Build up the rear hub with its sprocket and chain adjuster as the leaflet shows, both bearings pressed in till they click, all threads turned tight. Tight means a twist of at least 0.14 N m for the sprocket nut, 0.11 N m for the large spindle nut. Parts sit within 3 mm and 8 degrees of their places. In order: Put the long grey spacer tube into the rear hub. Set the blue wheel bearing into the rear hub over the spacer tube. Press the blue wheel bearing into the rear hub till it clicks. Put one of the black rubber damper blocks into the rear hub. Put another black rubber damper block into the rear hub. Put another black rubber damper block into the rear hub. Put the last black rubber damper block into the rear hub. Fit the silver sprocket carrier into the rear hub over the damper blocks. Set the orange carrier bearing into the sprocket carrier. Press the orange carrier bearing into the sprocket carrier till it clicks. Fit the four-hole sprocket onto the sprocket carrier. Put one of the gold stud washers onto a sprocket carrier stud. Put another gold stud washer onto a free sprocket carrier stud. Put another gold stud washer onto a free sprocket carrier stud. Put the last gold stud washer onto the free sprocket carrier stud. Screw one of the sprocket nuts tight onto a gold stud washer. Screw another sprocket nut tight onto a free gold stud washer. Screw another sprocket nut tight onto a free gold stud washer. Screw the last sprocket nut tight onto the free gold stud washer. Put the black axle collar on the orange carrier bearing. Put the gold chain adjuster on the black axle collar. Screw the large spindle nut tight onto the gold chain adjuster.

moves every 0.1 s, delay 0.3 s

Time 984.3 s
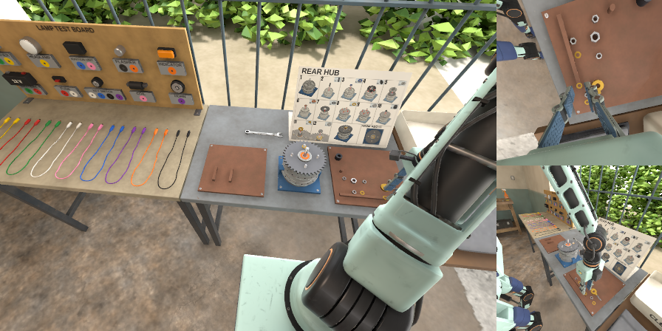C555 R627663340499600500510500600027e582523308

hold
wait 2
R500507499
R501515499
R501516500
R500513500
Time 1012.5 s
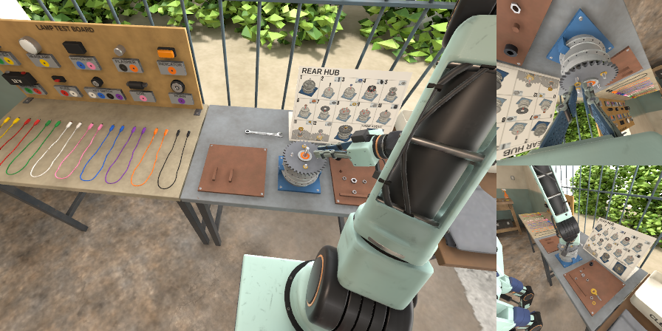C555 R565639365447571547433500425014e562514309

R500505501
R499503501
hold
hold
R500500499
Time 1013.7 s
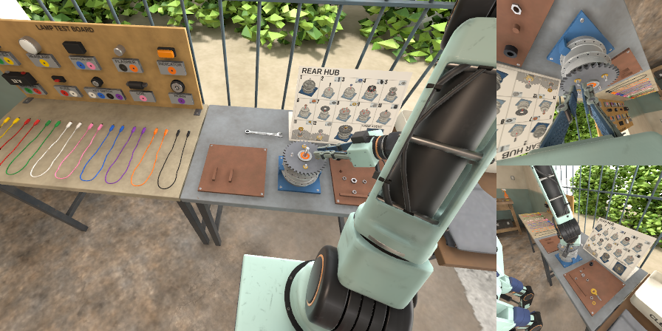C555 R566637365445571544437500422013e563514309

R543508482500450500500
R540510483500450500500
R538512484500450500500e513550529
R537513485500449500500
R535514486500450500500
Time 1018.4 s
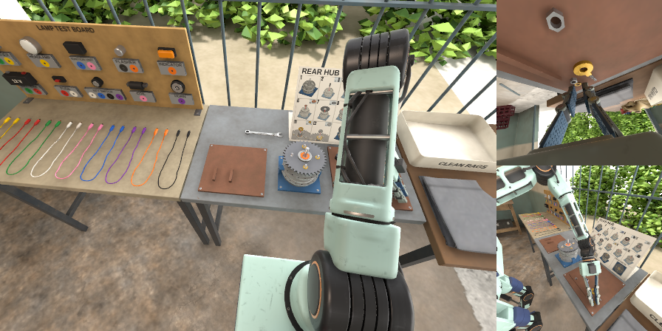C555 R640670341563570466548500588017e555547339

hold
hold
hold
hold
R500504501500499501496
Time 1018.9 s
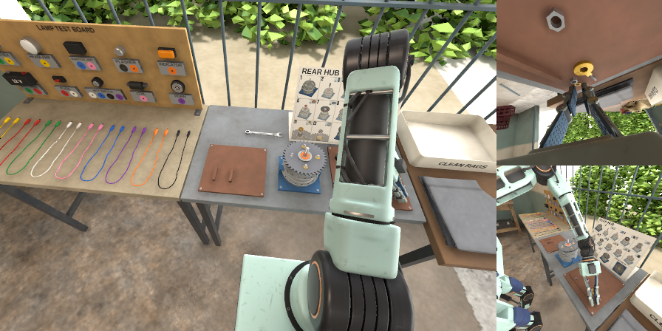C555 R640670341563570466548500588014e555547339

R500504501500499501509
R500506501
hold
hold
hold
R501501500500500500500
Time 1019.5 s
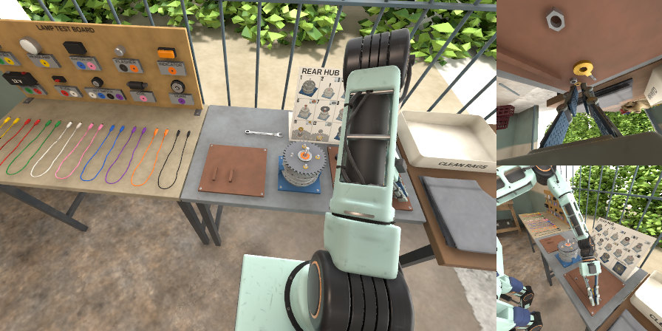C555 R641670341563570466547500588013e555547339

hold
hold
R500501500
R500500500
hold
hold
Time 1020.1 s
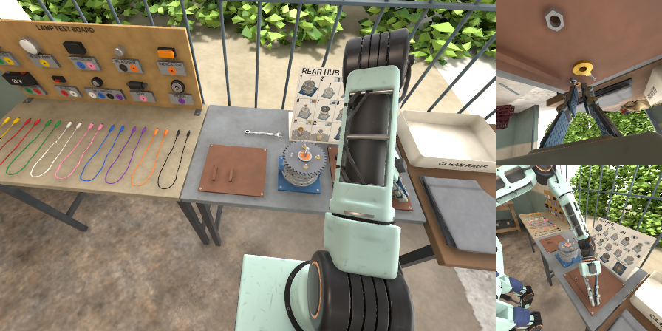C555 R641669341563570466547500588013e555547339

hold
hold
R500500500500500500508
hold
hold
hold
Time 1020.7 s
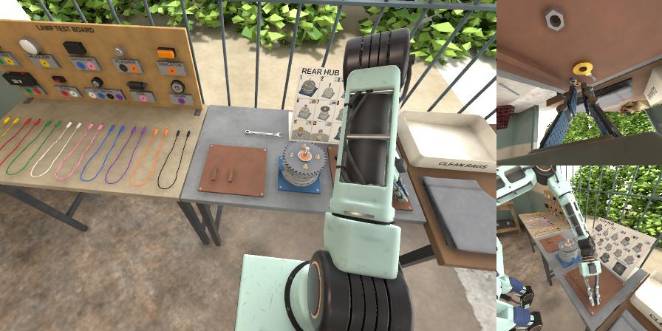C555 R640669341563570466547500588016e555547339

R500497500
R499492498
R498491498
R499495499
hold
hold
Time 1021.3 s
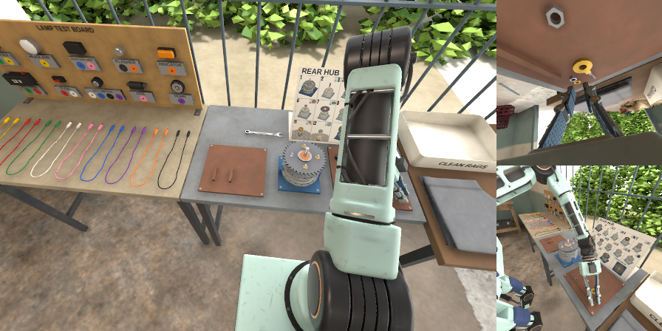C555 R640667341563570467547500588021e554544338

hold
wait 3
R500498500500506500500
R500497500500513500500
R500498501500519501500
R499499500500523501500
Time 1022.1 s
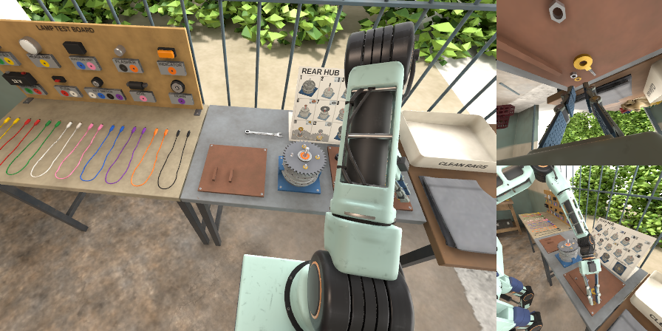C555 R640667340562570466548500588021e555544338

R499500500500520500500
R499501501500514500500
R499500501500507500500
hold
hold
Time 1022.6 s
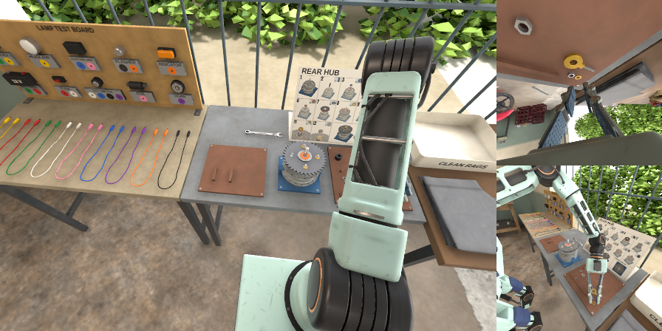C555 R640666341547570447575500566021e565550338

hold
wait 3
R501501500
R502504501
R502505501
R502506501
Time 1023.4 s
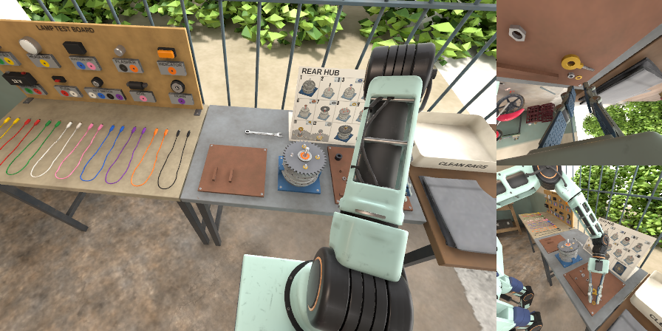C555 R640666341545571445577500564021e566551338

R502505501
R501506501
R500506501
R500506500
R500505500
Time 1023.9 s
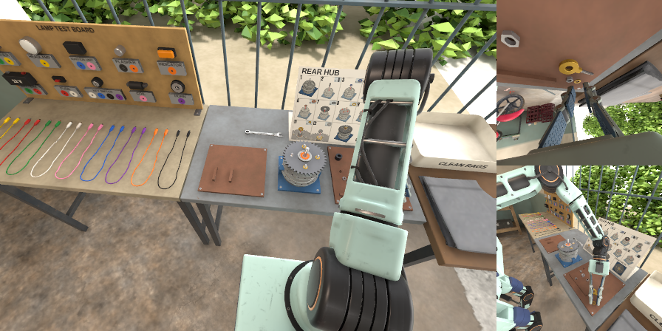C555 R641668341545571445577500564021e567553338

R500500500
hold
hold
hold
hold
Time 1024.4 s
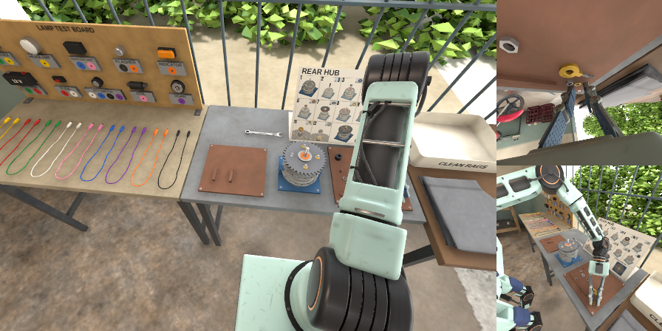C555 R641670342545570445577500564021e567554339

hold
R500500499
R500501499500500500496
R500502499
R500504499
R500505499
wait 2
R500505499500501501496
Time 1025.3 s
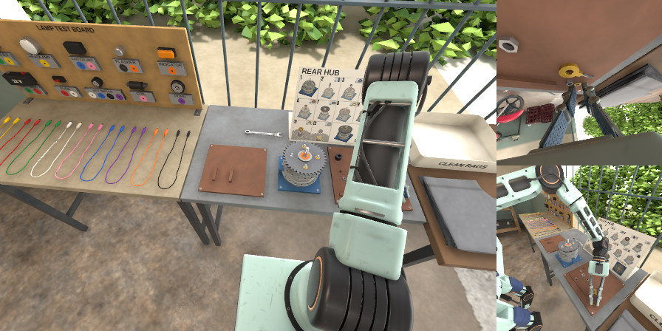C555 R641670341545570445577500564017e567554339

hold
hold
hold
hold
hold
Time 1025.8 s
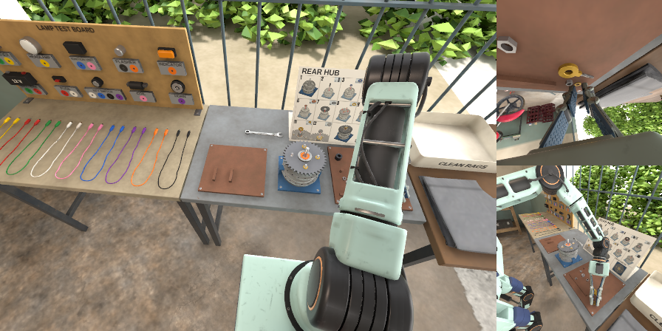C555 R641670342545570445578500563015e567555339

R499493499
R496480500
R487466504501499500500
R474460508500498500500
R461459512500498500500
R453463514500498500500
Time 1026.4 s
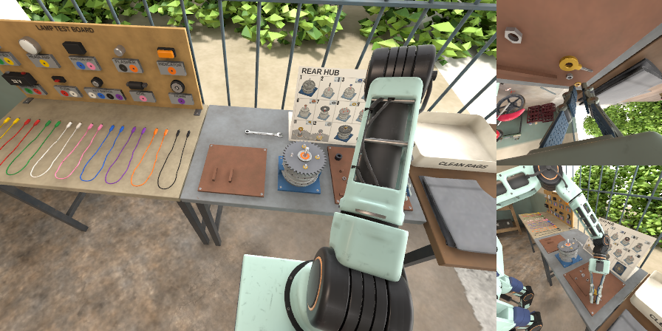C555 R640664341545571445577500563014e566551338

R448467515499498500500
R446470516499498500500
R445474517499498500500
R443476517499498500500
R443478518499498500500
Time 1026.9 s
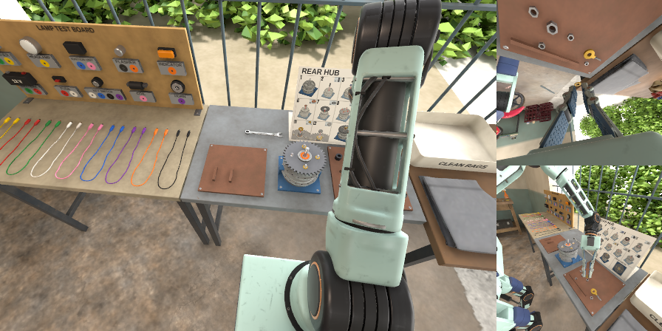C555 R613643349548571448574499567015e548531331

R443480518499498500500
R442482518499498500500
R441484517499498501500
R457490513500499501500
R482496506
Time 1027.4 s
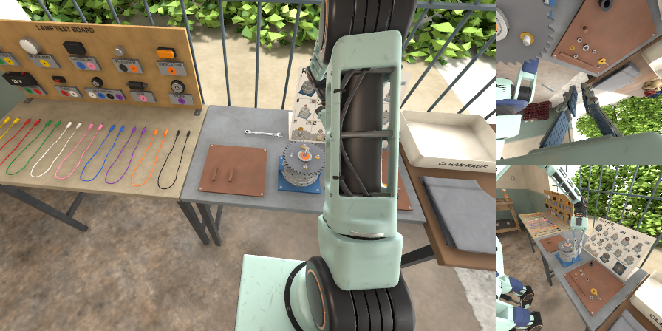C555 R582631359550571450571500571013e534526327

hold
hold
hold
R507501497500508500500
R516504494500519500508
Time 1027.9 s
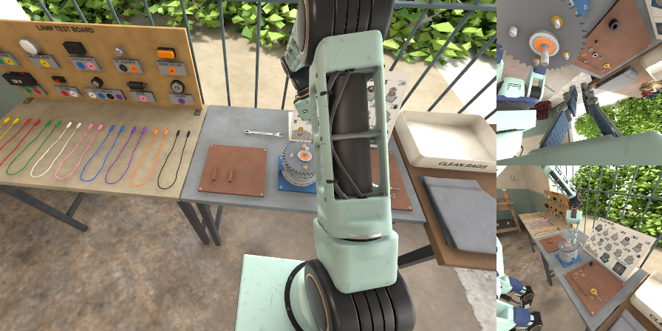C555 R571628362550571451570500572013e530526326

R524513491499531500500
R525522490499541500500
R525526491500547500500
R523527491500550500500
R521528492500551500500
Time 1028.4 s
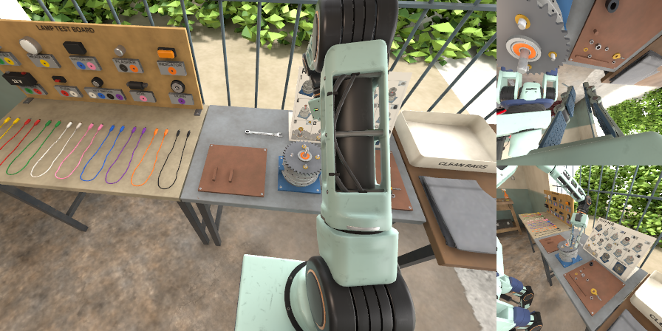C555 R578632360531571436590500544021e536531331

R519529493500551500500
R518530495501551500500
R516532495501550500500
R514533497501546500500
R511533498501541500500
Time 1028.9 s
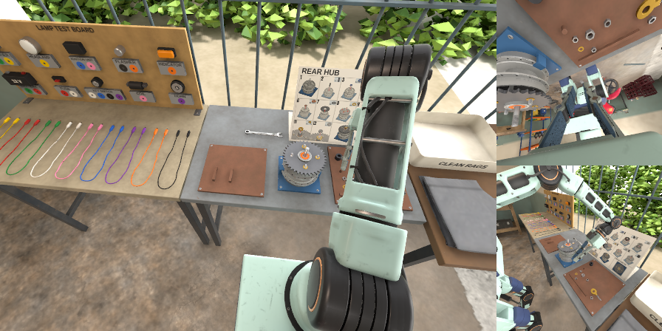C555 R589647355467570437588499453021e565551338

R507529499500532500500
R503522500500521500500
R501512501500510499500
hold
hold
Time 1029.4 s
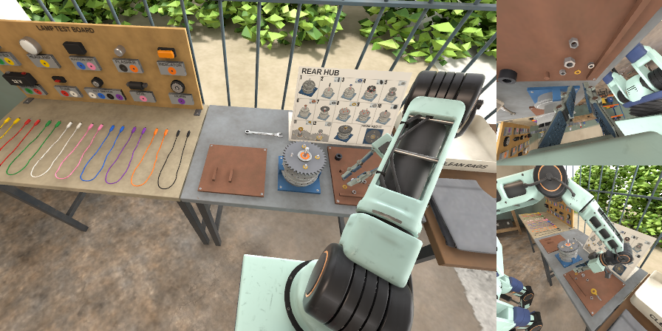C555 R595664354433570475534500406021e586558331

R500500500501500500500
hold
hold
hold
R500501499
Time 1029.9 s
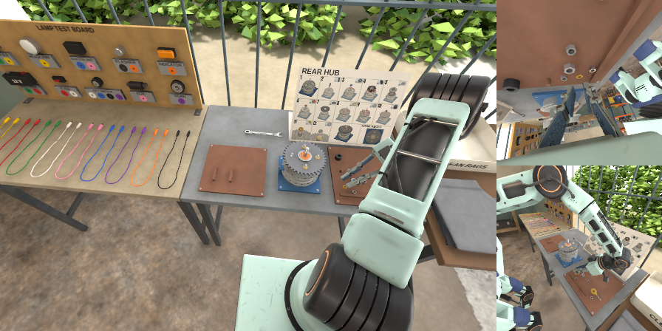C555 R595666354432571480528500404021e588558330

R500503498
R500505497
R500505497
R501505497
R501505498
R500505499
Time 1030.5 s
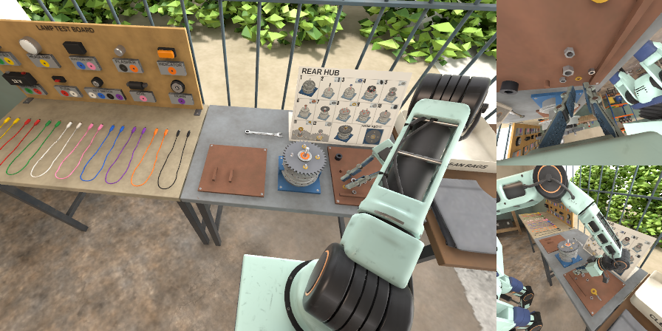C555 R595667353432571480529500404021e589559330

R500506500
R500506500
R500505500
R500500500
hold
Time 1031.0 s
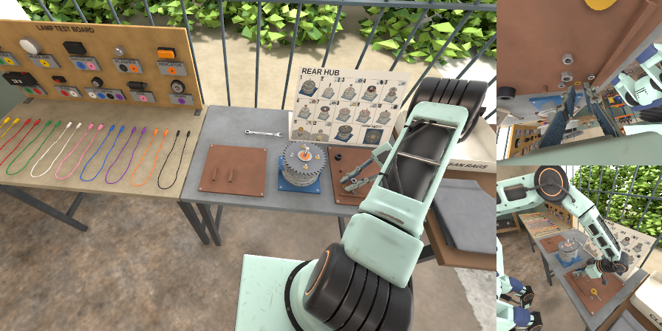C555 R596670352432571480529500404021e589561330

hold
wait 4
R500500501
R500501501500500500497
R500502501
R500504501
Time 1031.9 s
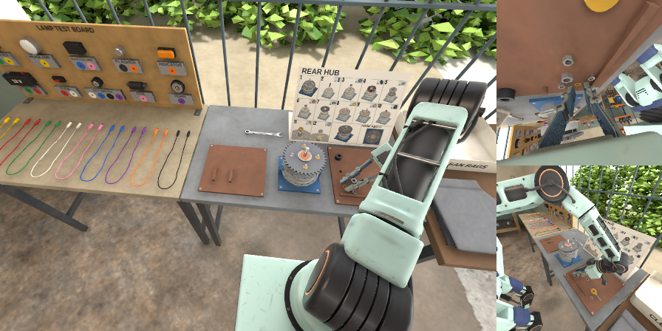C555 R596670352432571480529500404021e589561330

R500505501
hold
hold
R500504501500500499494
hold
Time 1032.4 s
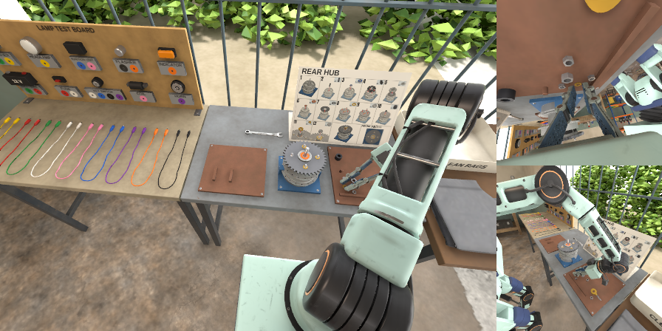C555 R596671353432570479529500404018e590562330

hold
R500504500501500500500
hold
hold
R500500500500500500500
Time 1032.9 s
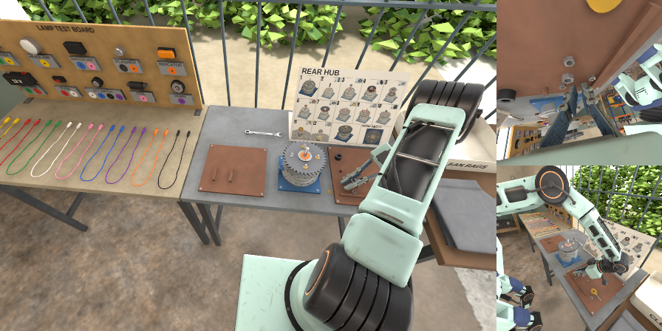C555 R596671353432570479529500404012e590562330

hold
hold
hold
R500501500500500500509
hold
hold
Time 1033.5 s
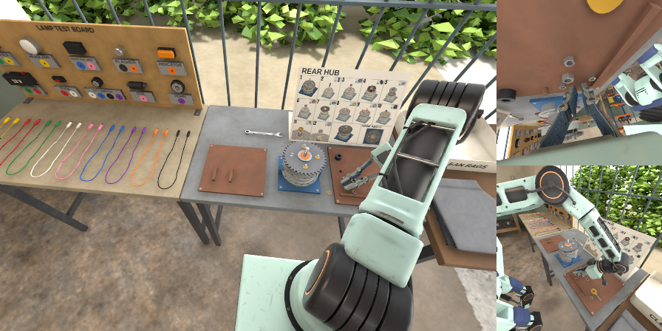C555 R596670353432570479529500404012e590562330

hold
R500499499
R500496499500500499500
R499492499
R499490501
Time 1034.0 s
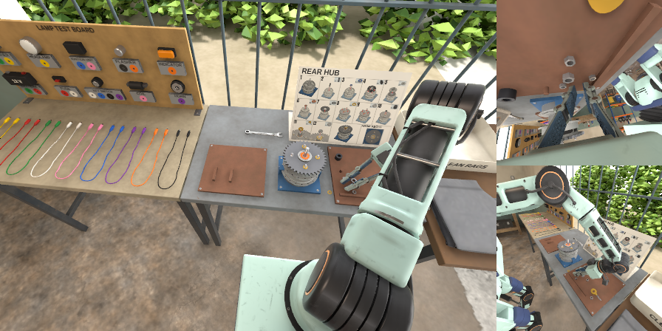C555 R596670353432570479529500404021e590562330

R499492502
R500496502
hold
hold
hold
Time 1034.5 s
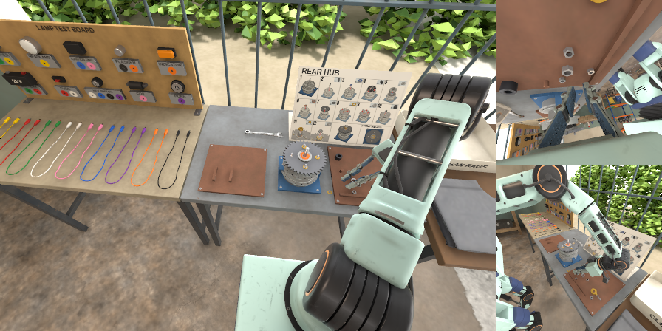C555 R595667353432571479529500404021e588559330

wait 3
R500499500500506500500
R500497500500513500500
R501497499500519500500
R501499499500522500500
R501500499500520500500
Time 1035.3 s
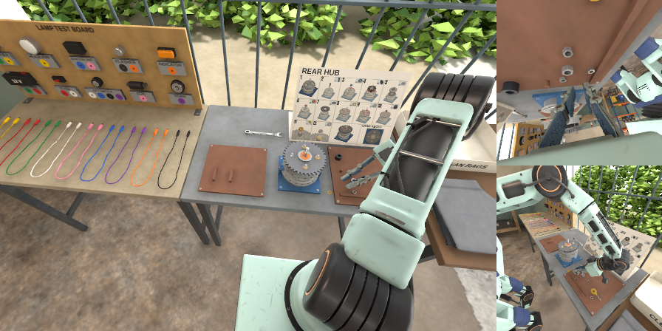C555 R595666353431571483523500403021e589558329

R501500500500514500500
R501500500500508500500
hold
R500500500
hold
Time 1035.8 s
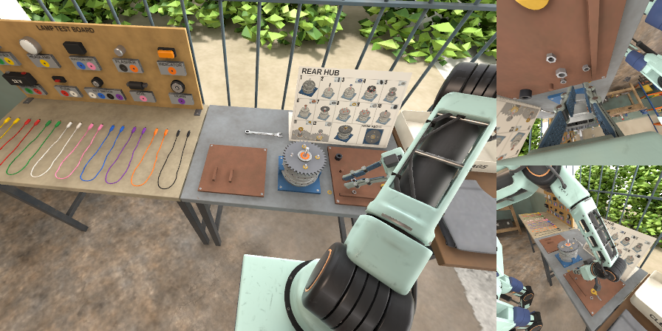C555 R596666353430571507490500401021e592550323

hold
hold
hold
R496492499
R489485497
R478481493
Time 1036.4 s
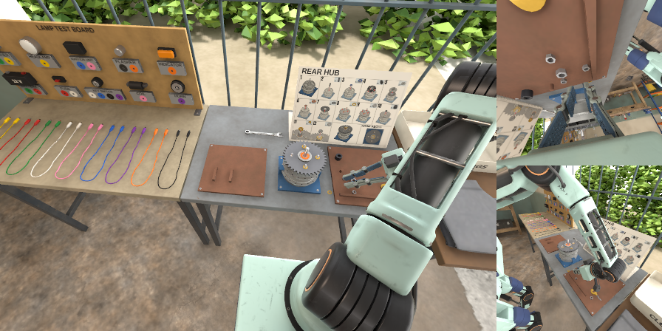C555 R596666353430571507490500401021e592550323

R469486489
R471503490
R478519493
R488523497
R496518499
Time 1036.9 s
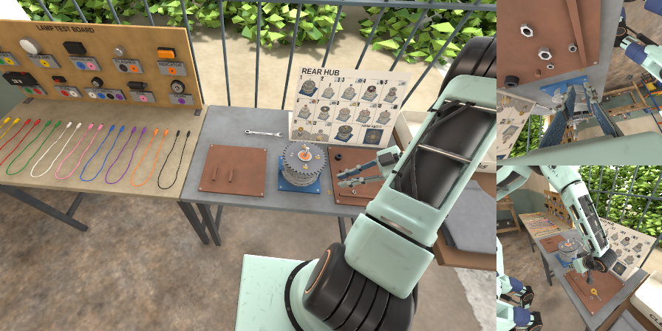C555 R585660349430571508489500401021e586540322

R500510500
hold
hold
hold
hold
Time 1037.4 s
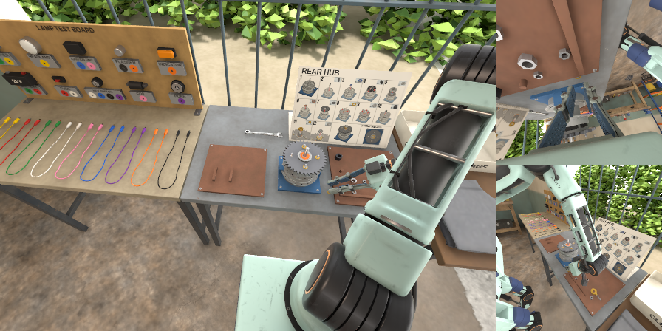C555 R581668348429571507490500401021e587544323

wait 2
R500501499
R500503499
R500505498
R500506498
R499506498e499504503
R500506499
R500506500
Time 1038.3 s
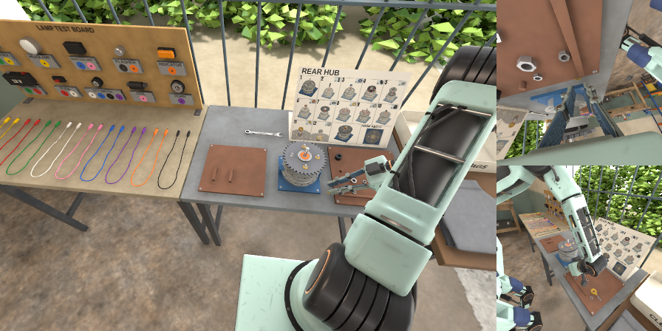C555 R581669348430571507490500401021e587545323

R501505500
R500505500
R500504500
R500500500
hold
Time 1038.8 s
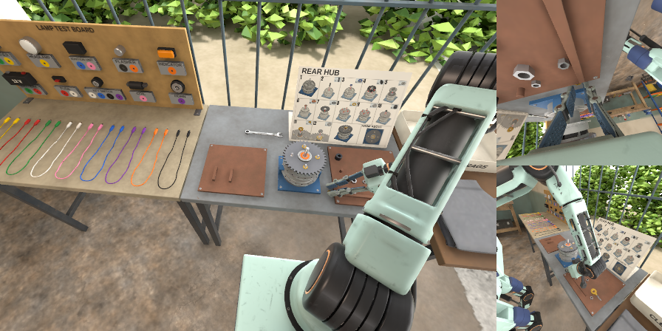C555 R581672347430571507490500401021e588548325

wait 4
R499500500
R499501500500500500497
R499502500
R500504500
R500505501
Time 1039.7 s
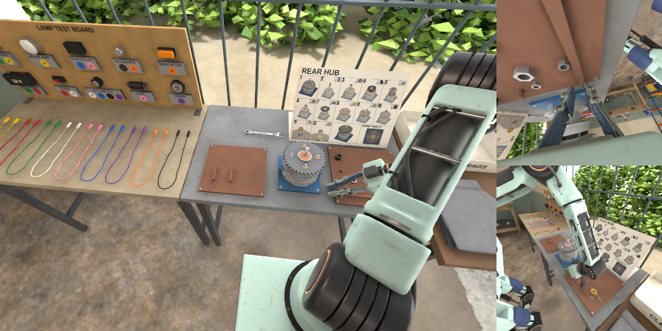C555 R581673347430571507490500401021e588547325

hold
hold
R500505501500500499495
hold
R500505501500500499495
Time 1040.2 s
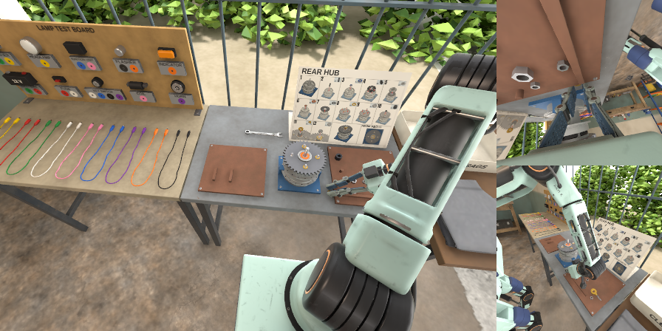C555 R581673347429570507490500401018e588548325

hold
hold
hold
R500493501501498499500
R500479501501494499500
R498462500500484500500
